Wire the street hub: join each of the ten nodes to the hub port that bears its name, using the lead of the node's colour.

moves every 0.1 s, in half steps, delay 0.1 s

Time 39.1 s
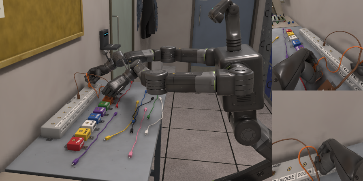C518 R434620630457574449423499564000t518536606i519557608m506543574r490541566l479539559e549584666 L460625604441574533549500587000t519464606i519443608m507457574r490460566l478461560e524588536

R498538500t500508497i502491496m500500497 L498532498i501508497m500500497l501499497
R498538500i501492497m500500497r500500497 L496530500m500500497r500500497
Rm500500497r500500497l500500498 Lm500500497r500500497l501500497
Rm500500497l500500498 L498528500m500500497r500500497l500500498
Rt498507498i501493498m500500497r500500497l500500498
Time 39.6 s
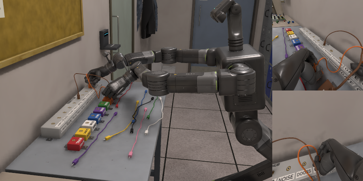C518 R434622630455573448423498564000t520536604i519554605m506543569r490541561l479539556e548586664 L460626604440573533549500587000t520464604i519446605m507457569r490460561l479460555e524589536

Rm500500497l500501498 Li501506499m500500497r500500497l500500498
R500530500m500500497r500501497l500501498 L498526500m500500497l500499498
R500518498m500500497l500501498 L500516498m500500497r500499497l500499498
R502506498m500501498l500501498 L500506498m500499498l500499498
R502496498m500501498r499501498 L500498498
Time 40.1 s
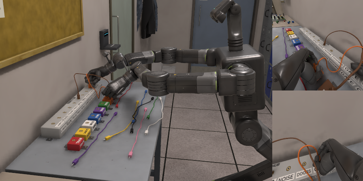C518 R434622630456573448423499564000t520536605i519554605m506543565r490541558l479541553e548586665 L460626604441573533549500587000t520464604i520446605m507457565r490460558l479459553e524589536

R502490498 L500490498i501507498m500499498r499499499l500499499
R502490498t499508497i501493497m500501499r499501499l500501499 L500490498
Rt500509496i501493496r500501499 Lt500491497i501507497r500498499
Ri502493496 Li501507496
Ri502492496
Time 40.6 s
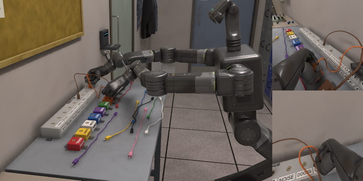C518 R434621630457574449423500564000t518537605i519553607m506545562r490542556l478542551e549585666 L460626604442574533549500587000t518464605i520447607m507455563r490458556l478458551e524589536

Rt501509496 L502494496t501491496i501508495
Rt501507497i499495497m500500501r500500501l500499501 L502496496t501493496i501506496m500500501
R502498498t500499500i497505499m500499505r500498503l501498502 L502500496t501500500i500496499m500500502r500501502l501501503
R504498498t499490501i496515501m500499506r500498506l501499505 L504502496t500510501i498486500m499501507r500502507l501503505
R504498500t499486501i497518501m500498508r500498509l501498505 L505500494t499514501i498482500m499503509r500502509l500502504
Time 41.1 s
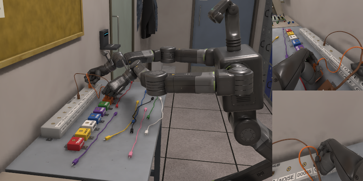C518 R434621630457574449423500564000t517537606i520553607m506545564r490542557l478541552e549584666 L460625604441574533549500587000t517463606i519446607m507456563r490458557l478459552e524588536

R511492509i498514501m500499507 L509492493m500501508
R524480520m500500505l500500502 L517478490m500499505l500500502
R545468538m500501503l500500502e533480553 L525468486
R567466557 L532466481r500500501
R586472564l500500502 L533470471l500500502e493486467
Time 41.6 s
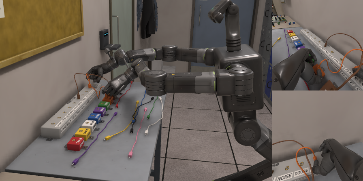C518 R438617634456574449423499564019t517523607i517571608m506543574r490540566l478540557e553582672 L463622602441574533549500587019t517477607i517429607m506456574r490460565l478461557e523587533

R597476561 L532474463e494486459
R596482547504498496500l500500501 L530480457496502498500e494488455
R585488532511496493500 L528488455491506493500l501500501e494490457
R573492515517494488500 L522490454483510488500
R560494506524492484500 L518492456476514482500
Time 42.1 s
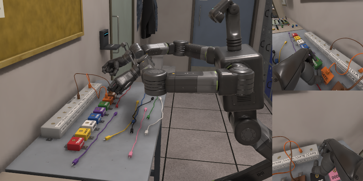C518 R461612648458576451423499564020t516523607i517571608m506544574r490540566l478540559e571578691 L470616593443576532550502586020t516477607i517429607m506456574r490460566l478461559e521584523

R554494499530490481500 L518492458470516479500
R553496495532490481500 L518494458470518479500
R555498489532490481500 L520496454470518481500e501466472
R556500485530492481500 L521496448470516481500e503446468
R556500479530492481500 L521498444470516481500e505434468
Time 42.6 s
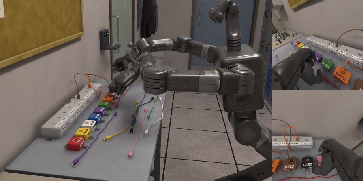C518 R475612649474591469418496557020t516523607i517571608m506544574r490540566l478539559e576573693 L475616582461590518563512576020t516477607i517429607m506456574r490460566l479461559e521578515

R557502475530490481500 L522500440470516479500e509432467
R557506471532490481500 L522502436470516479500e513432467
R557504467532490481500 L524500434470516479500e515440467
R560508464532492481500 L527504430468518479500e517446467
R558510461530492481500 L525506426470518479500e517454465
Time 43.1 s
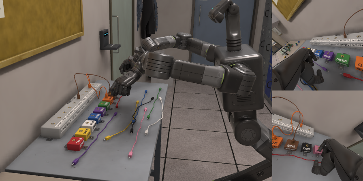C518 R490614644491599493413496549020t516523607i517571608m506544574r490540566l478539559e573568691 L481617566478597497576519562020t516477607i517429607m506456574r490460566l479461559e523561506

R558512457530492481500 L525506426470516479500e516468463
R559516453530492481500 L527512424470516479500e512486463
R555510451530490481500 L525508424470516481500e512486463
R557520449532490481500 L528514422470516481500
R553518451532492481500 L525512426470516481500
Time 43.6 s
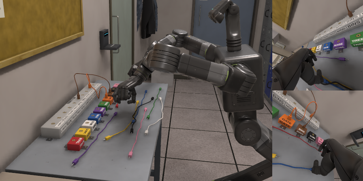C518 R505617635507598520409498542020t516523607i517571608m506544574r490540566l478539559e565563683 L488619546493596473588519544020t516477607i517429607m506456574r490460566l479461559e527554496

R551520451530492481500e451472429 L525516430470518479500
R545520452530492481500e455456421 L522516436470518479500
R541520454530492483500e458454414 L522518440470516479500
R536522457530492481500e459466408 L521520446470516481500
R534526463530492481500e465472404 L519522454468516481500
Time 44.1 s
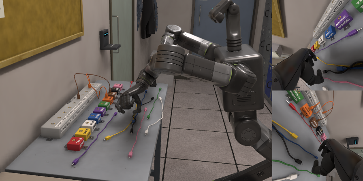C518 R518622623519587546406502535020t516523607i517571608m506544574r490540566l478539559e553554665 L494623528503586449596512526020t516477607i517429607m506456574r490460566l479461559e530553488

R525524472528492483500e472482415 L513518465472516481500
R518520482526492484500 L510518477473514483500
R511516489519494488500 L507516489479512488500
R505512494515496491500 L504510496485508491500
R502508498509498495500 L502506500491504493500
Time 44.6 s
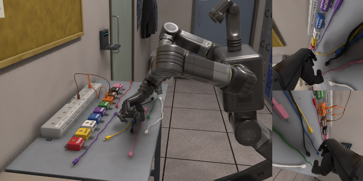C518 R523627617527570566405509530020t516523607i517571608m506544574r490540566l478539559e546551646 L497628518506570429599502511020t516477607i517429607m506456574r490460566l479461559e529554488

hold
hold
hold
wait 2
R502500502 L502498504
hold
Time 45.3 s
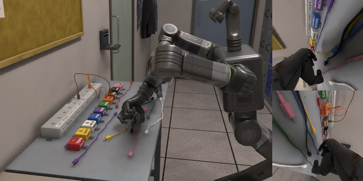C518 R523628617528567569405510530020t516523607i517571608m506544574r490540566l478539559e545552644 L497629518507567426600500510020t516477607i517429607m506456574r490460566l479461559e529554490

hold
R504498502
hold
hold
L502496500506506501500
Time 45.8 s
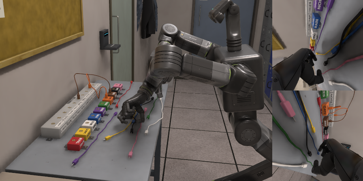C518 R524629618528567569405510530020t516523607i517571608m506544574r490540566l478539559e545552644 L497629519507567426600500510020t516477607i517429607m506456574r490460566l479461559e529554490

R502498500500498500500 L504496500512512501500
R502496500 L506492501518518500500
L506492503522520498500
R502496502500498498500 L506490503524522498500e532492443
L506492505524524500500
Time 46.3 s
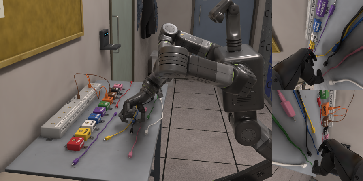C518 R524628618528567569405510529020t516523607i517571608m506544574r490540566l478539559e545552644 L497628519499577436600499497020t516477607i517429607m506456574r490460566l479461559e532553482

L506492505522522500500
L505492507518518500500
L503492510512510499500
R502498502 L505496515508506501500
hold
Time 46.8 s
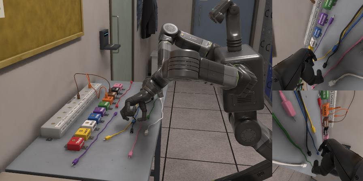C518 R524628618528566569405511528020t516523607i517571608m506544574r490540566l478539559e545552644 L498627521491586449598500482020t516477607i517429607m506456574r490460566l479461559e539553470

L503498506
hold
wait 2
L499498494494496499500
L495498487486492501500
R502498502500498500500 L495500487478486502500
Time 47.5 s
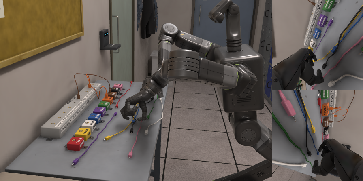C518 R524628618528566569405511528020t516523607i517571608m506544574r490540566l478539559e545552644 L498627522490586449598500482020t516477607i517429607m506456574r490460566l479461559e539553470

L495502489472482503500
L497504494470482503500e465494569
R502498502500500502500 L498504498472484501500
L500502500478488502500
L502502500486492501500
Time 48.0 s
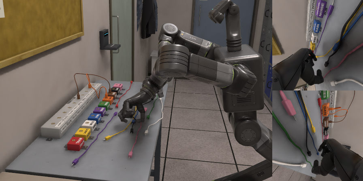C518 R523628618527566570404511527020t516523607i517571608m506544574r490540566l478539559e545552645 L496628518497572431600499495020t516477607i517429607m506456574r490460566l479461559e532552483

L502500500492496501500
hold
L502498502
R502498500
hold
R502508500t501505500i500495500 L502508500t501495499i500505500
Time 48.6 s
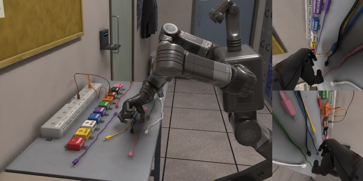C518 R523628618527566570404510527020t516523607i517571608m506544574r490540566l478539559e545552644 L496628518499567425600500499020t516477607i517429607m506456574r490460566l479461559e530553488

R502526500 L502526500
R502538500i501495500 L502536500t501496500
R502536500i501495500 L500534500502500500500t500498500i500505500
R502526500500502500500i501495500 L502524500i501505500
R502516502t500502500i500495500 L504516500t500498500i501505500
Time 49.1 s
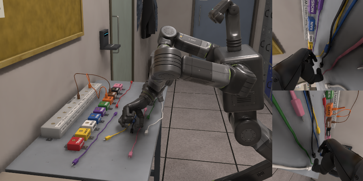C518 R523634618527566570404510527012t517527607i518566608m506544574r490540566l478539559e543556643 L496635518499567426600500499012t517473606i517434608m506456574r490460566l479461559e528557489

R502508502t500503500i500495500 L502508502500500500500t500497500i500505500
Rt500504500i500495500 Lt500497500i500505500
Rt500504500i501495500 Lt500496500i500505500
Rt500504499i501495499 Li500505500
Rt500504499i501494499 Lt500497500i500505500
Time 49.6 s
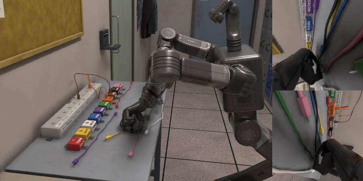C518 R523637618528566570405510528004t517532607i518558608m506544574r490540566l478539559e543558643 L496637518500567426600500499005t517469606i518442608m506456574r490460566l479461559e528559489

Rt501506496i501493496m500500499r500500499l501500499 Lt501498498i501503498
R502498500t502514492i503486491m500500497r500500497l501500497 Lt501489494i502510493m500500498r500500497l500500498
Rt503520487i504481485 Lt503482489i504516487m500500497
Rt502519488m500500497r500500497 Lt502481489i504518487m500500497l501500497
Rt503521487i505479485m500500497r500500497l500500498 Lt503479488i505520486m500500497r500500497
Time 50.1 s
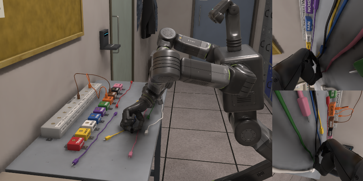C518 R523637618528566570405510528002t518533606i518556608m506544572r490540563l479540557e543558643 L496637518500567426600500499002t518466606i518443608m506456572r490460564l479461558e528559489

Rm500500497l501500498 Lt502479488m500500497l501500498
R502494500498500502500m500500497r500500497l501501498 L502496500m500500497r500500497l500500498
R500478502492500503500i505479484m500500497r500501497l500501498 L502488502508498503500m500500497r499500497l500500498e507486493
R497458506483502508500 L501476506518496506500e512486481
R491436509475504514500m500500497r500501498l500500498e533452553 L498462516527492509500t502479487m500500497r500499497l500499498e517482469
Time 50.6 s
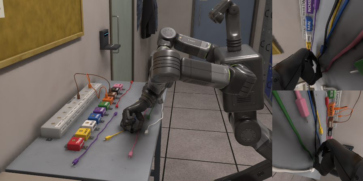C518 R523636618527568568404510528001t518534607i518556609m506544567r490540559l479540554e543557644 L496637518500569427600500500001t518466607i518443609m506456568r490460560l479461555e528558489

R483426512468506515500e547434559 L495458528533490509500
R466412517466506517500m500500497r500501498l500501498e556432564 L487446547537490512500m500500497r500499498l500499498
R460420520464506517500 L488454561537490512500
R450428523464506517500 L483458575537490512500
R439432526464506517500t502521487m500501499r499501499 L480458584537490512500i505521485m500499499r500499499l500499499
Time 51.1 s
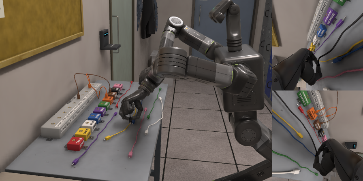C518 R517618620519586547405505530001t518534607i518556609m506544563r490541557l478541551e555543659 L494627528498586449599507508001t518466607i518443609m506456564r490459557l479459552e531554483

R433438526466506517500 L477460594537490510500e489492535
R431442528466506517500e529518553 L478464600535492509500e483492547
R431450528468506517500 L476466604535492511500r499499499e481500552
R429458529468506517500 L478472604533492511500e481504556
R427464527470504517500 L476474604533492511500
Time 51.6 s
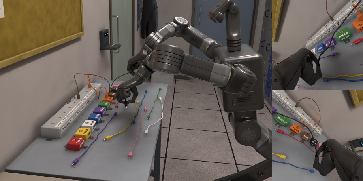C518 R497603626506599515406501535002t518534607i518556609m506545562r490542556l478542551e565546675 L488618556492598481597512521002t518466607i518444609m506455563r490458556l478459551e527553496

R427468529470504515500 L476478606533492509500
R427472527470504515500 L476478606533492509500
R427480525470506515500 L476482606531492511500e487516569
R427482525470506517500 L476484606531492511500e491514571
R427488527470506515500 L478486606533492511500e493518574
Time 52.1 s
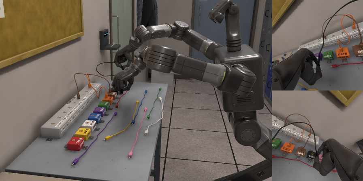C518 R480597632495600492408498538002t518534607i518556609m506545562r490542556l478542551e565551679 L481613581486599505594512531002t518466607i518444609m506455563r490458556l478458551e524556509

R427492527470504515500 L478490604533492511500e495524572
R425500525470504517500 L476496604533492511500e497530574
R425504525468506519500 L476496606535490511500e501534574
R427512525468506517500 L476500604537490512500e503542575
R429518523466506517500 L478504600539490512500e503562569
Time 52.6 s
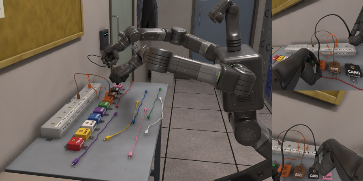C518 R458596639479591464410497544002t518534607i518556609m506545562r490542556l478542551e562562680 L474612613475591534590509542002t518466607i518444609m506455563r490458556l478458551e524564531

R434528520466506519500 L479512592539492512500e504584565
R440542518468506517500 L482520585533492511500
R446552517473506513500 L482526579529492511500
R456560514485504509500 L486530563
R469566509 L490534545508498503500
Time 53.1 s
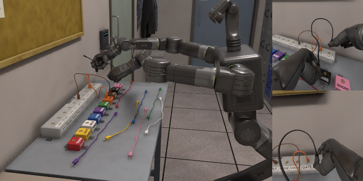C518 R442604644467576444412497548002t518534607i518556609m506545562r490542556l478542551e557573677 L469615635465576555587503550002t518466607i518444609m506455563r490458556l478458551e526578545

R482558500 L496528524
R494544497 L499522508
R500520496 L502510500
Ri505478483r500501500
L502498498t502480487i505521483r500499500
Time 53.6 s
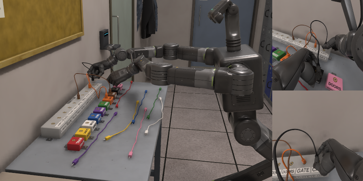C518 R437617645465574443413497549002t518534607i518556609m506545562r490542556l478542551e554581674 L467622642464574557586503551002t518466607i518444609m506455563r490458556l478458551e530583552

hold
R502498498
hold
hold
hold
R502504498t502522486i505477481 L500506496t502478486i505522482
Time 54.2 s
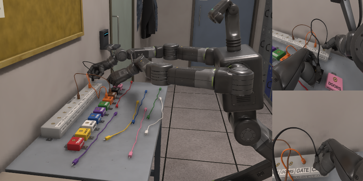C518 R437618645465574443413497549002t518534607i519556609m506545562r490543556l478542551e554581674 L467622643464574557586503551002t518466607i519444609m506455563r490457556l478458551e530583553

R502514500500502502500t503523485i506477480 L499514494500500502500t502477485i505523481
R502520500 L501520494
R504518498i506476480 L500518496
R502518496 L502518498
R502520498 L500520498e507526507
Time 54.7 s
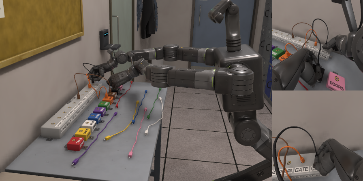C518 R437621646464574443413496550002t518534607i518556609m506545562r490543556l478542551e554583674 L467625642463574557586504551002t517466607i519443609m506455563r490457556l478458551e530585552

R500518498 L498518498
hold
L498508498
hold
hold
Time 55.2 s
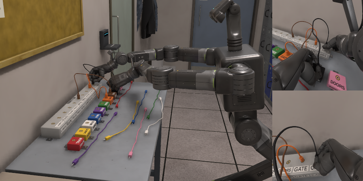C518 R437622646463573443413496550002t518534607i518556609m506545562r490543556l478542551e554584673 L467627642463574557586504551002t518466607i519443609m506455563r490457556l478458551e531588553

hold
R500506496t501513494i503486491 L498504498t501488494i502513492
R500500496t499500500i500499500 L498500498t499500500i500501500
R500496496500498498500t500499500i500501500 L498496500t500501500i500499500
R501488494t500498500i500502500 L500488500500500498500t500502500i500498500
R501476490498500496500t500497500i500502500 L502478502502500496500t500503500i500498500
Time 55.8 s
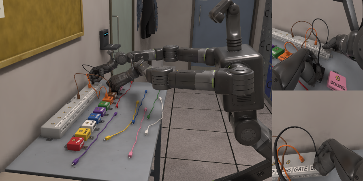C518 R437622646465574442413497549004t518532607i518558609m506545562r490543556l478542551e554584673 L467627642464574557586503551004t518467607i519442609m506455563r490457556l478458551e531588553

R501466486496500496500t500497500i499503499 L502468502504500496500t500503501i499497500
R501470488498500496500t500496500i499506499m500499504r500499504l500499503 L504474500502500496500t500504500i499495499m500501504r500502503l500500502
R503488494t499499499i499505499m500499506 Lt500501500i499496499m500501506r500503504l500501503
Rt499501500i500502500m500500506r500498507l501498506 Lt500499499m500500506r500502507l501502506
Rm500500506 Lm500500506
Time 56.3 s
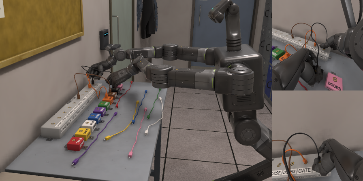C518 R437618644467574442413500549010t518529607i518564608m506544567r490542560l478541554e553581672 L467623643466574558586500551009t518471607i518437608m506456567r490459559l478459553e531586553

Rt500502500m500500506r500501503l500500503 Lm500500505r500500504l500500503
Rr500500502l500500502 Lm500501504r500500502l500500502
Rr500500502 Lm500500503r500500502l500500502
R505496494 L501498492r500500502
Rr500499501l501500501
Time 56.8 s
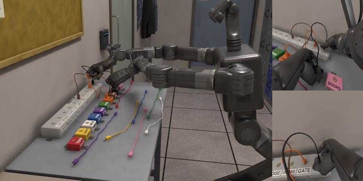C518 R437618644467574442413500549007t518531606i518563608m506544574r490541565l478539559e553581672 L467623643466574558586500551008t518469606i518437608m506456574r490460565l478460559e531586553

Rr500499501
Ll501501501
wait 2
R504498498t500505500i501494500 Lt500495500i500506499
R504500498 L502500498
hold
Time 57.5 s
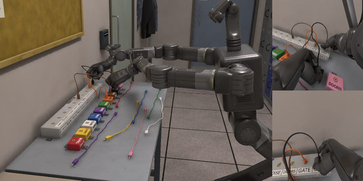C518 R437618644467574442413500549004t518533607i518560608m506544574r490540566l479539559e553581672 L467623642466574558586500551004t518467606i518439608m506456574r490460566l479461560e530586552

R502502498 L502502498i500502500
R502506498t500501500 L502506496t500499500
R500514498t500499500 L500514496t500499500
R500522496t500500498i500496498r500500499 L498518498t500501499i500502499l500500499
R498530498t500504497i501492496m500500497r500500497l500500497 L498526498t499497498i501506497m500500497r500500498l500500498
